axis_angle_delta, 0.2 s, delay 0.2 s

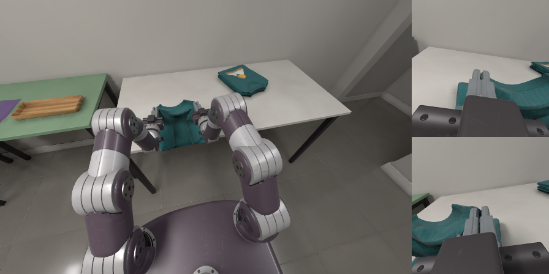R 650 -113 967, 99 12 4, 12 -99 -1, 6. L 656 106 967, 99 -14 4, -14 -99 0, 3. Base. Camera 17 -17 1500, 60 -14 -79, -23 -97 0

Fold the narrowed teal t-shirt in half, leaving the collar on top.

right position: -4.0 -0.1 -3.5; rotation: 0.05 -0.99 0.10 3.9; gripper: 0.2
left position: -4.1 -0.1 -3.5; rotation: -0.07 -0.99 -0.14 3.8; gripper: 0.2
